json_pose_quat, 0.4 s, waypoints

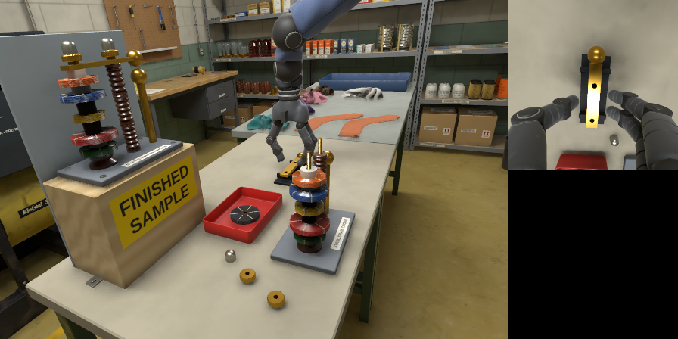R 546 -861 941, -1 0 -100, -92 40 1, 48, tips 0 -36 177, 15 35 178, -15 34 178. Base. Camera 560 31 1306, 11 -91 -41, -99 -8 -8
{"arm": {"position": [0.546, -0.861, 0.941], "rotation": [0.004, 0.550, -0.835, -0.002], "gripper": 0.048, "thumb": [0.000, -0.036, 0.177], "index": [0.015, 0.035, 0.178], "middle": [-0.015, 0.034, 0.178]}, "base": [0.000, 0.000, 0.000]}

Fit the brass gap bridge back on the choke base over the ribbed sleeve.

{"arm": {"position": [0.546, -0.861, 0.924], "rotation": [0.003, 0.550, -0.835, -0.001], "gripper": 0.031, "thumb": [0.000, -0.028, 0.175], "index": [0.015, 0.028, 0.177], "middle": [-0.015, 0.028, 0.177]}}
